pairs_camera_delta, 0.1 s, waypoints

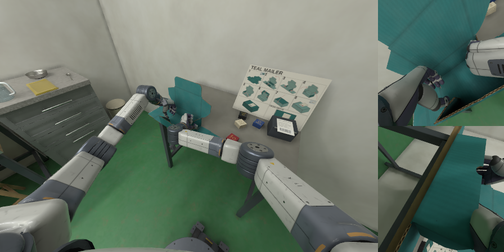R 40 -16 753, 81 -2 59, -49 -59 64, 0, tips 17 36 106, 20 50 107, 7 45 62, -10 43 56, -22 41 51. L -116 -70 779, 2 71 71, -64 56 -53, 33, tips 17 -23 125, 21 -72 125, 4 -72 125, -12 -72 122, -28 -74 109. Base. Head 6 44. Camera 1342, 0 -73 -69

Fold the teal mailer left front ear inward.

R: position x=+5 y=+7 z=+11 rotation rx=+1.2 ry=+1.9 rz=-1.0 thumb thumb_x=+3 thumb_y=+19 thumb_z=-12 index index_x=+3 index_y=-15 index_z=-12 middle middle_x=+0 middle_y=+0 middle_z=+0 ring ring_x=+0 ring_y=+0 ring_z=+0 little little_x=+1 little_y=-1 little_z=+1 | L: position x=-30 y=-30 z=+30 rotation rx=+9.3 ry=+3.4 rz=-8.1 grip=+3 thumb thumb_x=-1 thumb_y=+2 thumb_z=-1 index index_x=+0 index_y=+0 index_z=+0 middle middle_x=+0 middle_y=+0 middle_z=+0 ring ring_x=+0 ring_y=+0 ring_z=+0 little little_x=+0 little_y=+0 little_z=+0 | base forward=+0 left=+0 turn_left=+0.0 | head pan=+0.0 tilt=-0.1
